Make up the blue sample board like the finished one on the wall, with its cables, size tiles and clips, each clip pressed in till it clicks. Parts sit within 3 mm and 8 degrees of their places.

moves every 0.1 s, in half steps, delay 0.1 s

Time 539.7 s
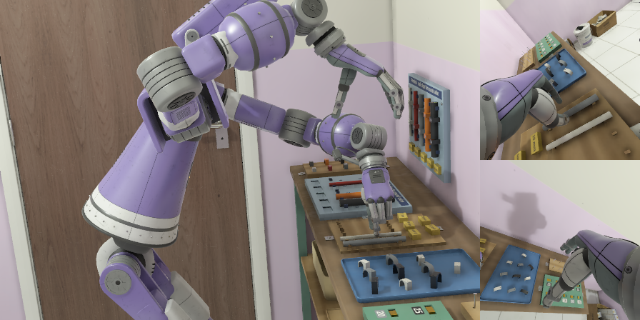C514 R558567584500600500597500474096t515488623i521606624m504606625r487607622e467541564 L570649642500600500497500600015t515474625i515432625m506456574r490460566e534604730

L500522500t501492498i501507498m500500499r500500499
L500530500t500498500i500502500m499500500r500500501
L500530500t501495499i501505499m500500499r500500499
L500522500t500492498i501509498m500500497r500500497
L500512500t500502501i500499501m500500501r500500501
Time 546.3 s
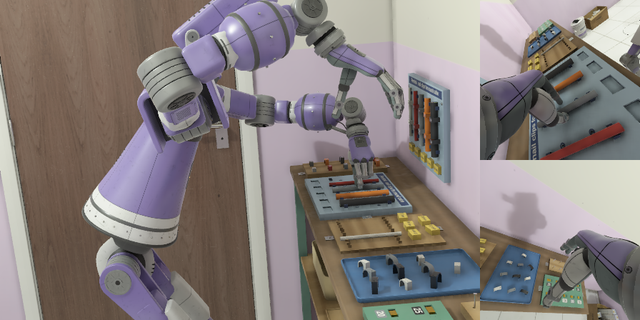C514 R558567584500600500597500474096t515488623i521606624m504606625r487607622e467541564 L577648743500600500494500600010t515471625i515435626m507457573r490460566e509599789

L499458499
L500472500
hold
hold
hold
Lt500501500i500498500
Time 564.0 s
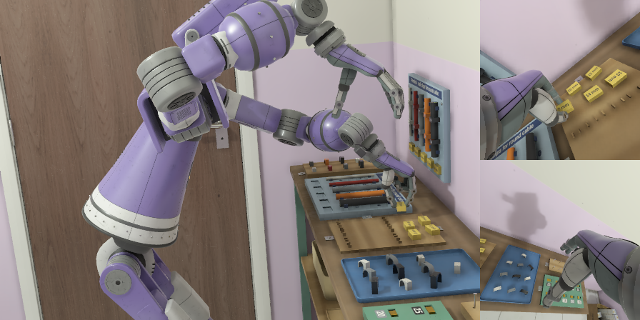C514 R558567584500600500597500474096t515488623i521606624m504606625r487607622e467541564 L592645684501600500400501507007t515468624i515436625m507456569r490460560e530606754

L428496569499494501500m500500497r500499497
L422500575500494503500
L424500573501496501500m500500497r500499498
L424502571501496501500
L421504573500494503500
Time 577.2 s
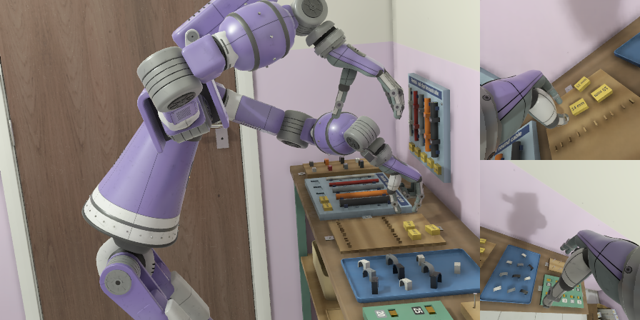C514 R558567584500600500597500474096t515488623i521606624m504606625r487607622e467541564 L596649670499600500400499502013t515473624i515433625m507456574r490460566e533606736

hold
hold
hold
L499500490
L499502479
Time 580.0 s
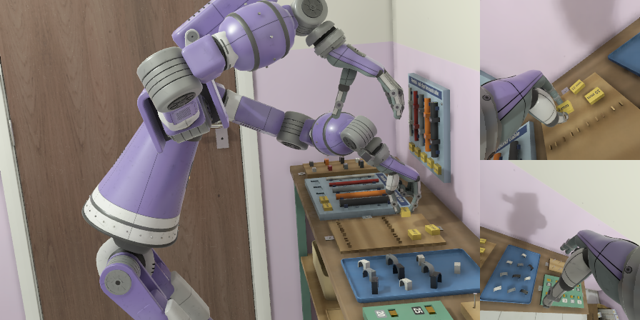C514 R558567584500600500597500474096t515488623i521606624m504606625r487607622e467541564 L592644670501600500400501502007t515470624i516438625m507456567r490459559e533606741

L443502593501498501500m500500497r500499498e470516598
L442502595e463512596
L442502595501498501500e457506596
L443502593t502486496m500499499r500499499
L443502593500498503500
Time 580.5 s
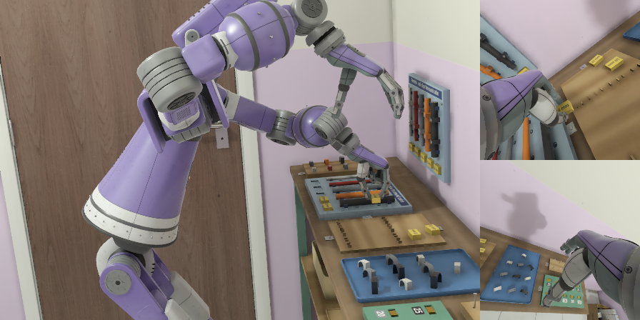C514 R558567584500600500597500474096t515488623i521606624m504606625r487607622e467541564 L575643698501600500400501500007t515470624i516438625m507456563r490458557e522609768

L443502593500498503500
L442502595
L443500593501498501500e426472588
L445500592e422460583
L445502592500498500500e412454579
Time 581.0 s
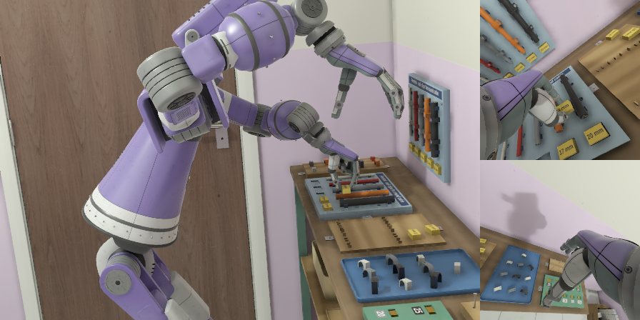C514 R558567584500600500597500474096t515488623i521606624m504606625r487607622e467541564 L561643722501600500400501499008t515470624i516438625m507455563r490457556e502603792

L445508589499498501500e407448571
L449514582
L469526551
L489538520
L499528504501498501500
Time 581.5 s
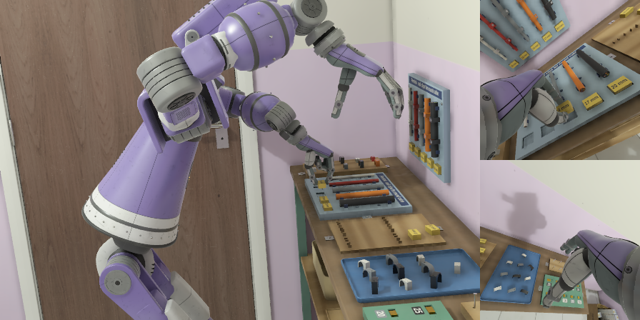C514 R558567584500600500597500474096t515488623i521606624m504606625r487607622e467541564 L549648741500600500400500498008t516470624i516438625m507455563r490457556e483594805

hold
hold
L501500499
hold
L500502500
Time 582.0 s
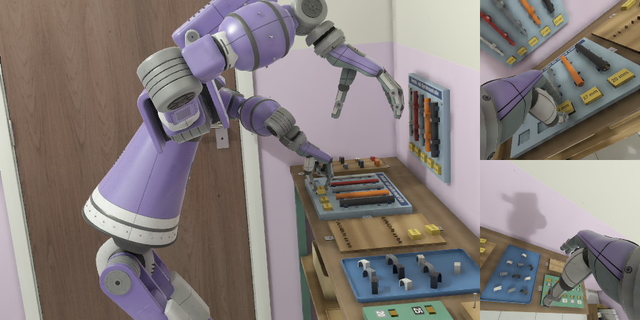C514 R558567584500600500597500474096t515488623i521606624m504606625r487607622e467541564 L549650741500600500400500497008t516470624i516438625m507455563r490457556e484595804

L500506500
L500512500
L499512499
L499508499
L503504500
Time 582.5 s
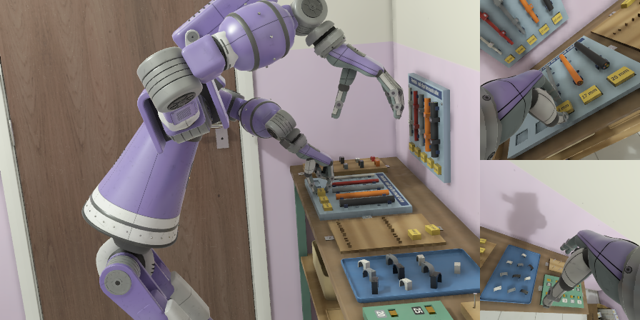C514 R558567584500600500597500474096t515488623i521606624m504606625r487607622e467541564 L549653741500600500400500497008t515470624i516438625m507455563r490457556e484596804

hold
L501502501
L500502503
hold
hold
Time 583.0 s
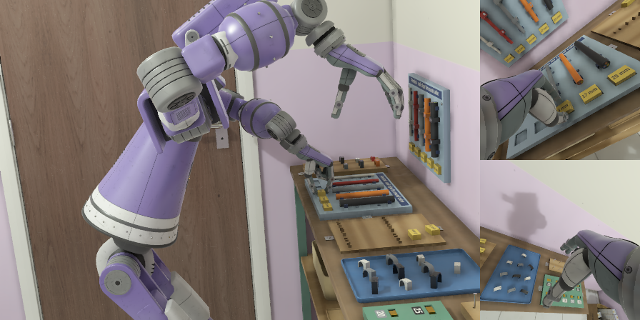C514 R558567584500600500597500474096t515488623i521606624m504606625r487607622e467541564 L549653741500600500400500497008t515470624i516438625m507455563r490457556e483595804

Lt502489497i501510497
Lt500496499i500503499
Lt500501500i500499500
Lt500501500
Lt500502500i500498500
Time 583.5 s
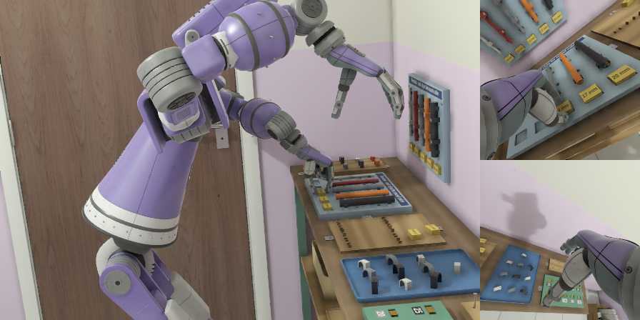C514 R558567584500600500597500474096t515488623i521606624m504606625r487607622e467541564 L549653742500600500400500497010t515471624i516437625m507455563r490457556e483595804

Lt500502500i500498500
Li500498500
Li500498500
L500496500
L500482500
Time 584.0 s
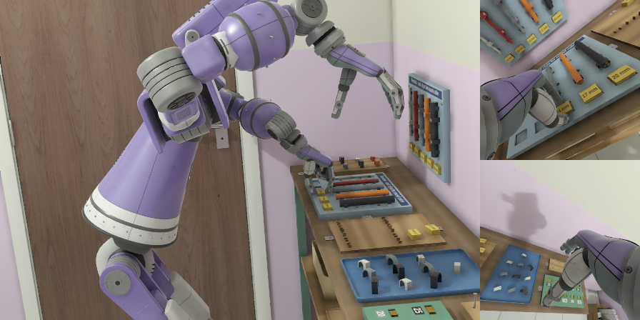C514 R558567584500600500597500474096t515488623i521606624m504606625r487607622e467541564 L549653741500600500400500497013t515473624i516435625m507455563r490457556e483595804

L504466496i500499500m500501504r500501503
L518458473m500502507r500502506
L537460449500498500500m499501508r500502508
L551478432500496500500m499500506e583542448
L559492421500494500500m500500505r500500504e592544434
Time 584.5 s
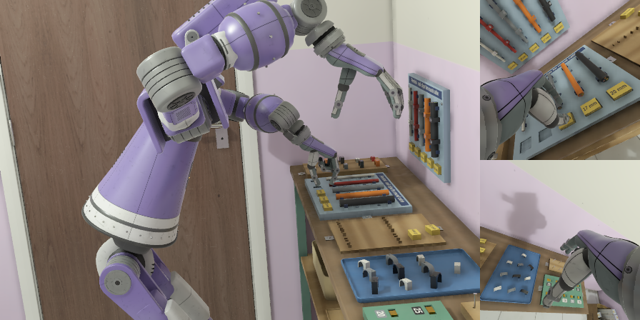C514 R558567584500600500597500474096t515488623i521606624m504606625r487607622e467541564 L554644734500600500400500496013t515473624i516433625m506457570r490460563e495600798

L561500417m500500502r500500502
L559500418500496500500m500500502
L559500418500494497500r500500501
L559500418500494497500
L559500418500496500500e562506415
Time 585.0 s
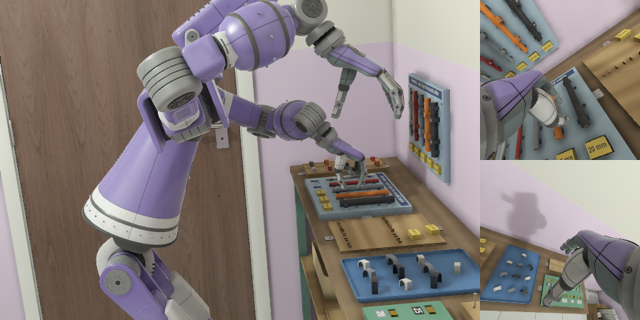C514 R558567584500600500597500474096t515488623i521606624m504606625r487607622e467541564 L571644711500600500400500491013t515473624i516433625m506457574r490460566e517609774

L558500419500496500500e555498417
L559500418499496499500e548496412
L559500418499496499500
L561500419500496497500
L559500421500496497500
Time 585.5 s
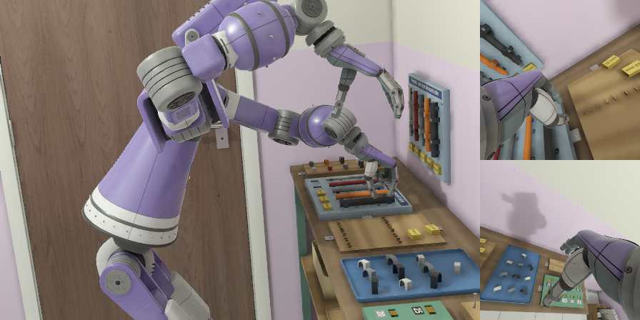C514 R558567584500600500597500474096t515488623i521606624m504606625r487607622e467541564 L588644688499600500401499486013t515473624i516433625m506457574r490459566e530607749

L559500418499496499500
L561500417499494499500
L557508421e517460398
L551518427500496497500e514446404
L534526449e506460429
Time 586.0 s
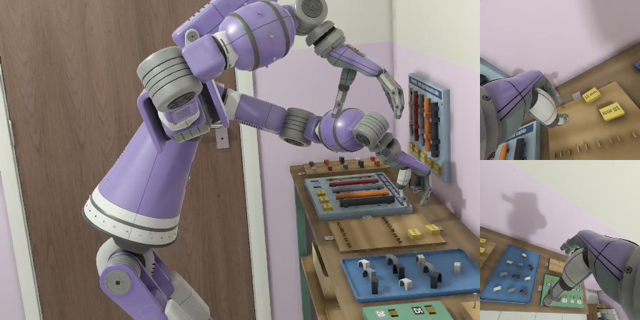C514 R558567584500600500597500474096t515488623i521606624m504606625r487607622e467541564 L604645666499600500402499482013t515473624i516433625m506457574r490459566e536598721

L514532475e499486465
L504522490i499500500e499498487
L501508499
hold
hold
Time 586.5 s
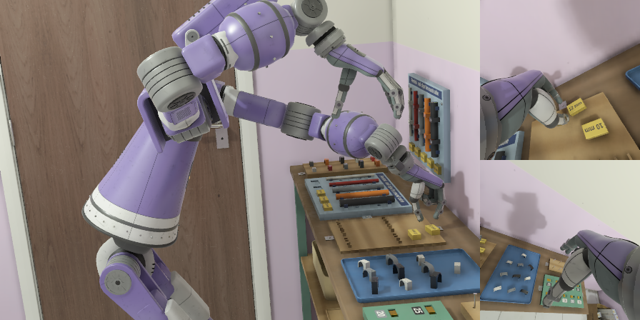C514 R558567584500600500597500474096t515488623i521606624m504606625r487607622e467541564 L607650660500600500402500481013t515473624i515433625m506457574r490459566e535596716

L501502490
L503502480e497488475
L504508473500502500500e496484465
L506516472e490490459
L504520482
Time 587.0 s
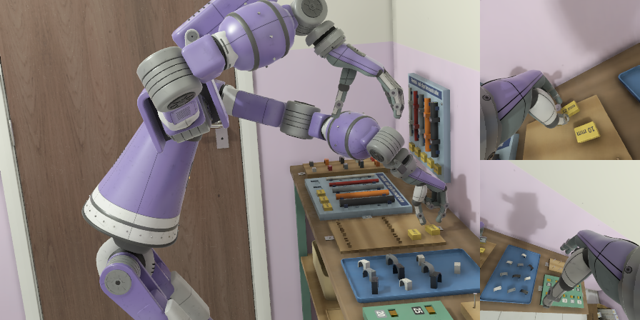C514 R558567584500600500597500474096t515488623i521606624m504606625r487607622e467541564 L608652655500600500402500482013t515473624i515433625m506457574r490459566e534594708

L501518496
L499512501
L500504500
hold
hold
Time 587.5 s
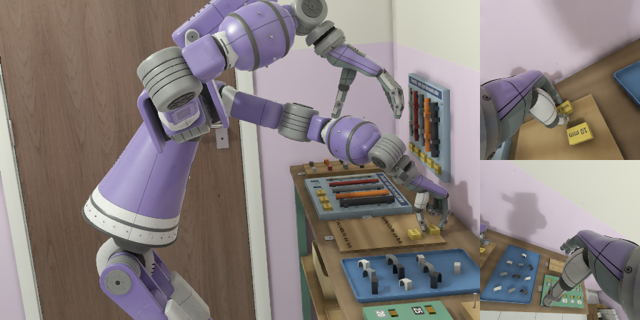C514 R558567584500600500597500474096t515488623i521606624m504606625r487607622e467541564 L608654654500600500402500482013t515473624i515433625m506457574r490459566e533595706

Lt500498500i500502500
Lt500495500i500504500
hold
Lt499496500i500505500
Lt500499500i500502500
Lt500494498i501507498m500500499r500500499
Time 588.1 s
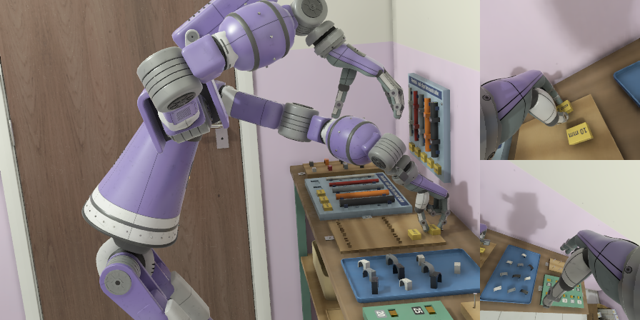C514 R558567584500600500597500474096t515488623i521606624m504606625r487607622e467541564 L608654654500600500402500482008t515470625i515436626m506457574r490459566e533595706

Lt501488496i502512496m500500497r500500497
Lt501486496i502513496
L500498500t501486496i502513496m500500497r500500497
L500482500m500500497r500500497
L499464504m500500497
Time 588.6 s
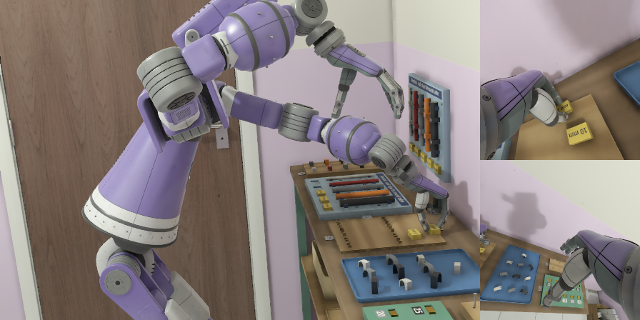C514 R558567584500600500597500474096t515488623i521606624m504606625r487607622e467541564 L608653654500600500402500482007t515469624i515437625m506457570r490459562e534594707

L491452517500502500500t502486496m500500497r500500497
L480450537e525474576
L465470561499502501500m500500497r500499497
L452490582500504503500
L448500592m500500497r500499498
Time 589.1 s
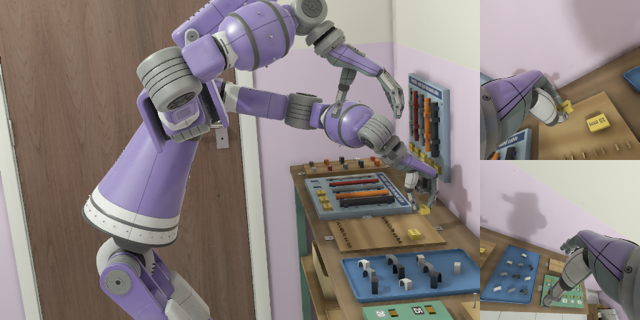C514 R558567584500600500597500474096t515488623i521606624m504606625r487607622e467541564 L601644667501600500401501484007t515469624i515437625m506456566r490459558e538591729

L448500592500504500500
L446502593m500499498r500499498
L448502592500504503500
L448502589
L446502590500504503500e463496596
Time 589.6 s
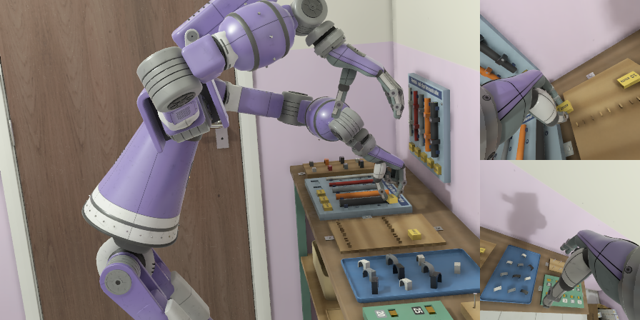C514 R558567584500600500597500474096t515488623i521606624m504606625r487607622e467541564 L585643694501600500401501488007t515469624i515437625m507456563r490457556e533594760

L448502592501504501500e457490596
L448502592501504501500e448490592
L449500590e439490589
L449500590500504503500e433486583
L448504589500504503500e426484582
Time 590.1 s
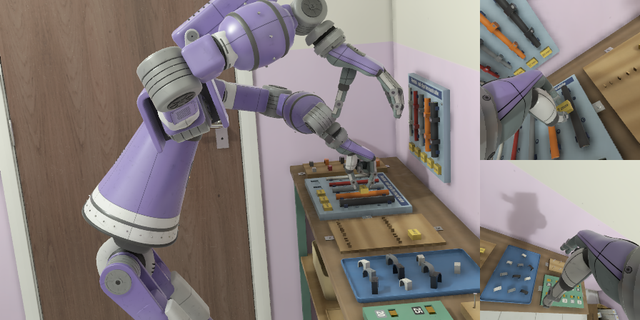C514 R558567584500600500597500474096t515488623i521606624m504606625r487607622e467541564 L572644717500600500400500491007t515469624i515437625m507456563r490457556e517592785

L449500590500504500500e418480576
L449500590e411476572
L446500590501504501500e404470565
L448502589500504503500
L449502590
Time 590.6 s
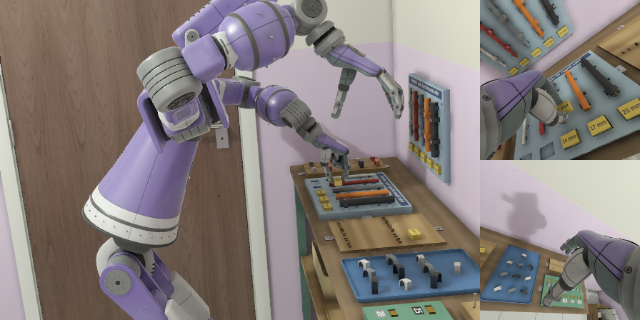C514 R558567584500600500597500474096t515488623i521606624m504606625r487607622e467541564 L558644742500600500400500495007t515469624i515437625m507456563r490457556e492584804

L450508586500504500500
L456514575
L472528548
L491536517
L500526503
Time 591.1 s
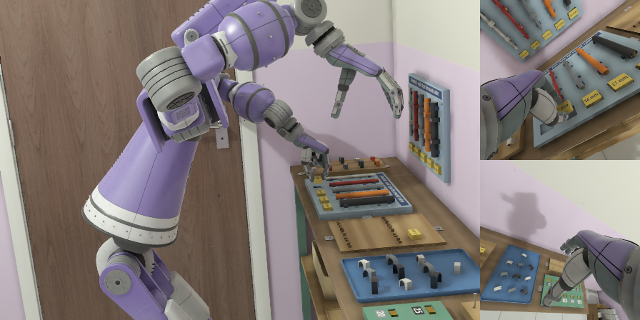C514 R558567584500600500597500474096t515488623i521606624m504606625r487607622e467541564 L548649758500600500400500497007t515469624i515437625m507456563r490457556e474579809

hold
hold
hold
L500506500500502500500
L499512499
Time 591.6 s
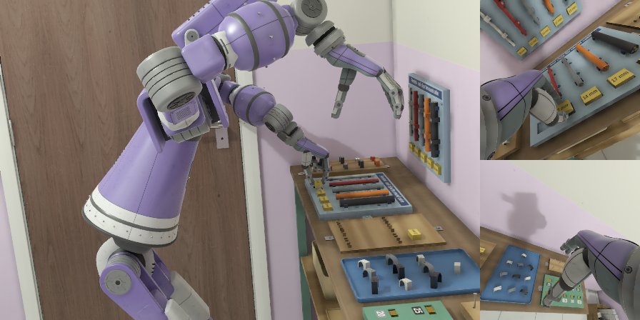C514 R558567584500600500597500474096t515488623i521606624m504606625r487607622e467541564 L548651758500600500400500497007t515469624i515437625m507456563r490457556e474579809

L497512500
L500508500
hold
L503502500
hold
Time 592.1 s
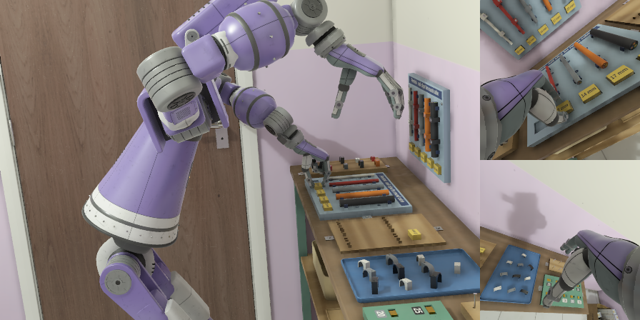C514 R558567584500600500597500474096t515488623i521606624m504606625r487607622e467541564 L548653758500600500400500498007t516469624i515437625m507456563r490457556e474580809

L500500503
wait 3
Lt501493498i501507498
Lt499500500i500501500
Lt500501500i500499500
Lt500502500i500498500
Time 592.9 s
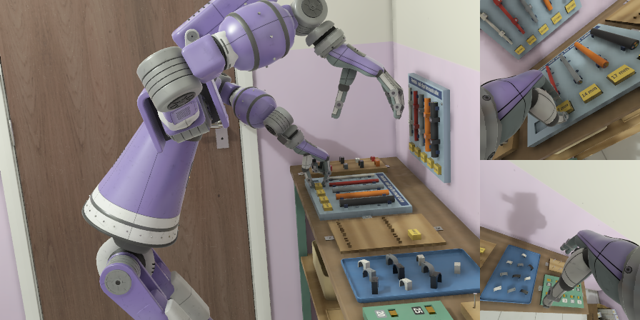C514 R558567584500600500597500474096t515488623i521606624m504606625r487607622e467541564 L548653758500600500400500498009t515470624i515436625m507456563r490457556e474580809

Lt500502500i500498500
hold
Lt500502500m500500501r500500501
Li500499500m500501505r500501505
L500490500m500500506r500502507
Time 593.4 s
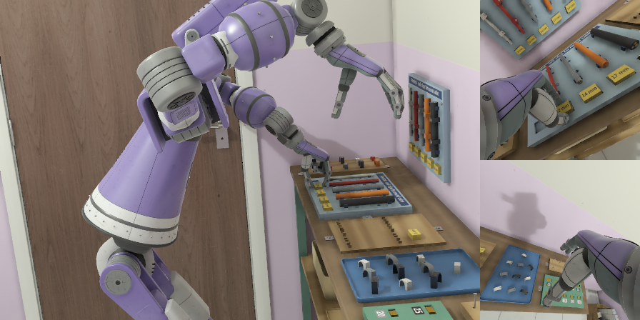C514 R558567584500600500597500474096t515488623i521606624m504606625r487607622e467541564 L548653758500600500400500498013t515473624i515434625m507456564r490458557e474580809

L500472500m500500504r500502507
L507460484m500502504r500501505
L520460455m500502504r500500503
L534470429r500500502
L541486414m500500502e598530470
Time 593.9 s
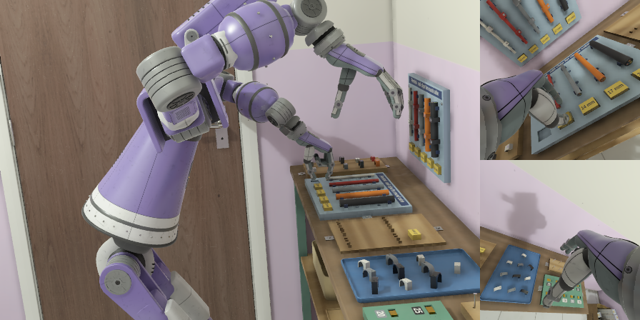C514 R558567584500600500597500474096t515488623i521606624m504606625r487607622e467541564 L554644747500600500400500498012t515473624i515433625m507458572r490460565e481582808

L545496407500498500500m500499502r500500501e610532455
L544500405e606530448
L544500405
L543500407500498500500m499499501
L544500405
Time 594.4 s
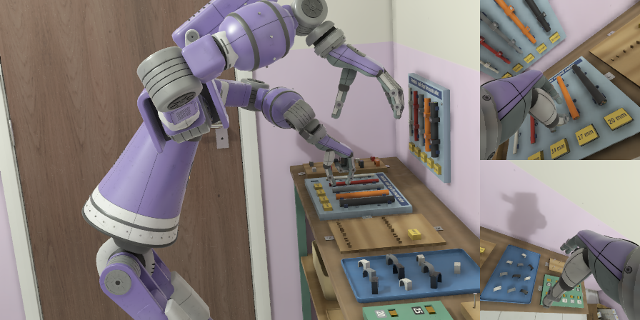C514 R558567584500600500597500474096t515488623i521606624m504606625r487607622e467541564 L566644721500600500400500496013t515473624i515433625m506457574r490460566e510590792

L544500405
L544500408e569514417
L543500407e564506414
L544500405500498500500e557506410
L544500405e550506405
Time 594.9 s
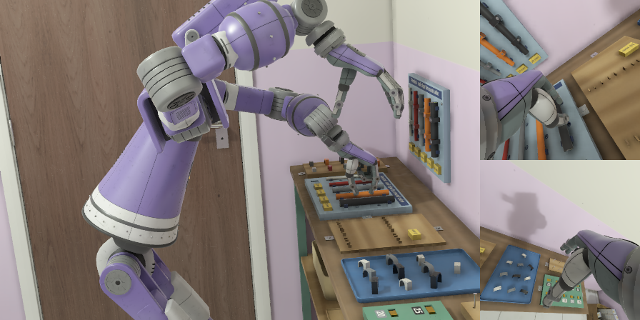C514 R558567584500600500597500474096t515488623i521606624m504606625r487607622e467541564 L576644698499600500400499495013t515473624i515433625m506457574r490460566e528594769

L544498405500498497500e541504405
L544498405e535502402
L544500405e528500401
L544500408e521498400
L543504410499498499500e513496400
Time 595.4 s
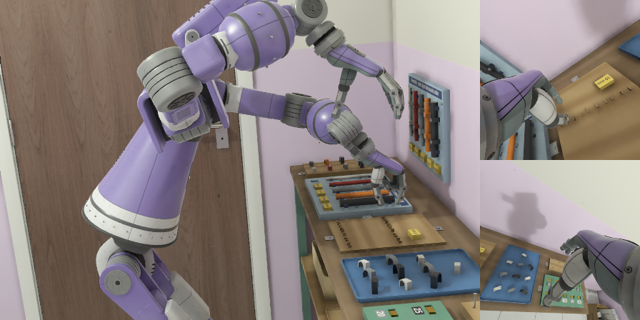C514 R558567584500600500597500474096t515488623i521606624m504606625r487607622e467541564 L590644669500600500400500494013t515473624i515433625m506457574r490460566e537594741

L541510411e504500394
L530520428e496502414
L516532456
L507530482
L501516496
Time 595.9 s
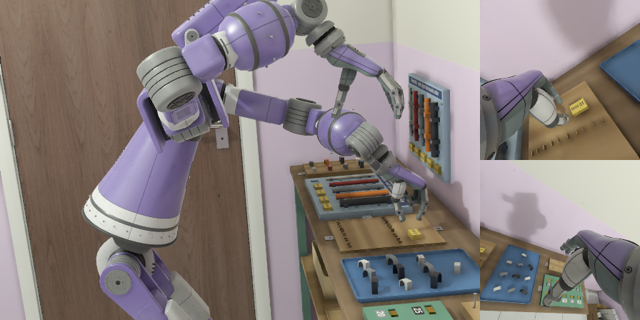C514 R558567584500600500597500474096t515488623i521606624m504606625r487607622e467541564 L595649655500600500400500493013t515473624i515433625m506457574r490460566e537595722

hold
hold
L501500490
L501502479
L501510470
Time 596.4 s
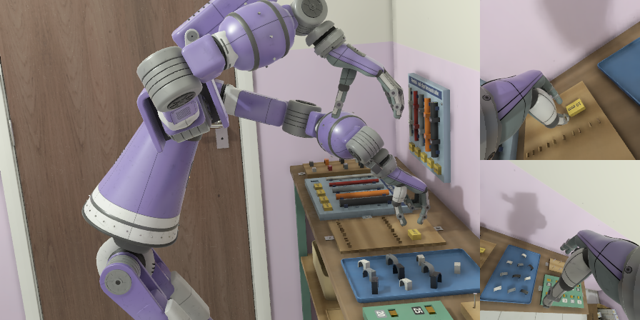C514 R558567584500600500597500474096t515488623i521606624m504606625r487607622e467541564 L595650653500600500400500493013t515473624i515433625m506457574r490460566e536595719

L501516470
L501520482
L500520494
L500514500
hold
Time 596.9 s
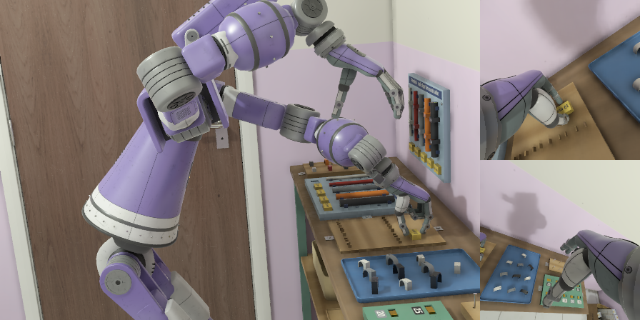C514 R558567584500600500597500474096t515488623i521606624m504606625r487607622e467541564 L595655649500600500400500493013t515473624i515433625m506457574r490460566e535597714

hold
hold
Lt500495500i500505500
hold
Li500505500
Lt500499500i500502500
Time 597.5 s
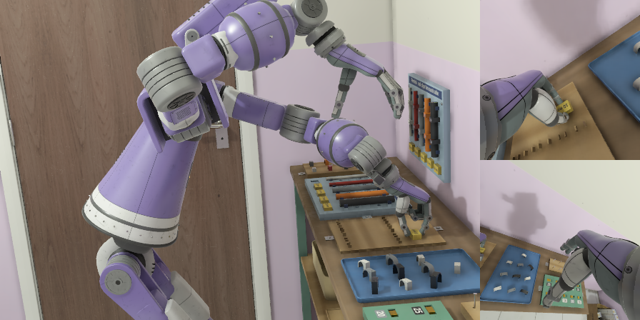C514 R558567584500600500597500474096t515488623i521606624m504606625r487607622e467541564 L595654649500600500400500493009t515470625i515436626m506457574r490460566e535597714

Lt500494498i501507498m500500499r500500499
Lt501489497i502512496m500500497r500500497
Lt501486496i502515495
Li502513496m500500497r500500497
L500490500t501485496i502513496m500500497r500500497
L500470500m500500497
